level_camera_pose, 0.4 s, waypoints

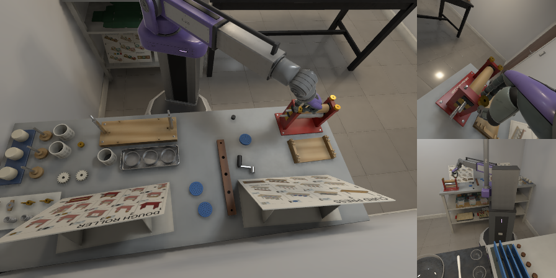R 441 669 476, -1 100 0, 97 1 22, 18, tips 15 30 122, 23 63 123, 7 62 122, -9 31 77, -18 32 68. Base. Camera 1705, 6 90 43, 100 -7 0
R610667369499600500597501522018t500500500i500500500m500500500r500500500l500500500 B500500500

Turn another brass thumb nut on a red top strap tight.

R611667369500600500579500439002t503527489i498489497m499487495r500499495l502499493
